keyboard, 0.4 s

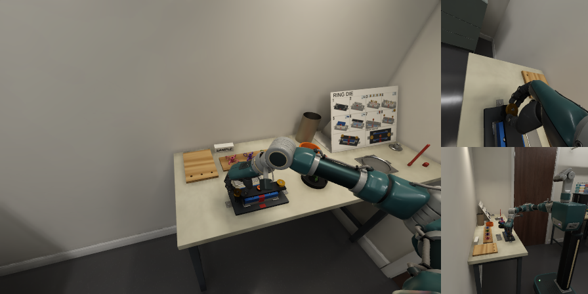R 60 481 360, 1 100 -1, -93 1 37, 21, tips 16 29 124, 24 65 125, 5 65 124, -10 40 63, -21 39 57. Base. Head -11 38. Camera 553, 0 62 79, 100 0 0

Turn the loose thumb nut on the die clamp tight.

> e21 x15 middle 0 -1 0 ring 0 0 -3 little 0 0 -2
